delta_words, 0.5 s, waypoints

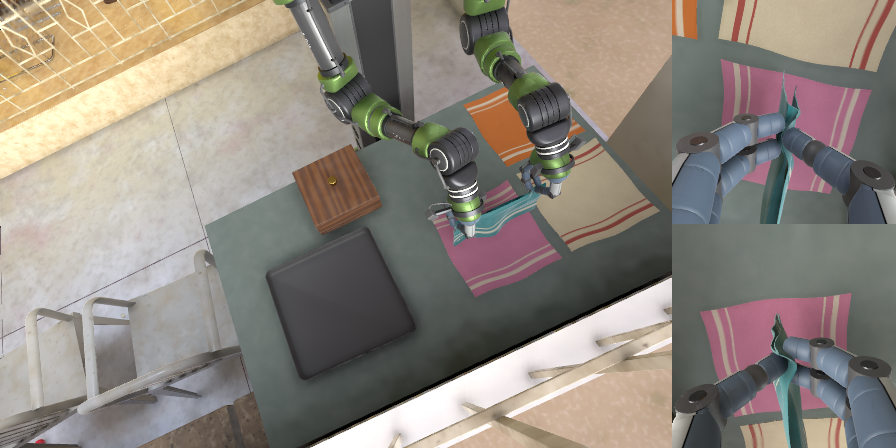R 115 908 359, 0 100 0, -34 0 94, 0, tips 0 -6 141, 12 8 144, -12 8 144. L 302 908 442, 0 100 1, 46 1 -89, 0, tips 0 7 142, 12 -8 144, -12 -9 144. Base. Camera 1081, -19 90 38, 98 20 0

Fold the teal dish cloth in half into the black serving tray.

R right 1 near 2 tipaway 0t500512494i500490496m500489495 L right 1 near 1 tipaway 0t500486493i500510496m500510496 B500500500
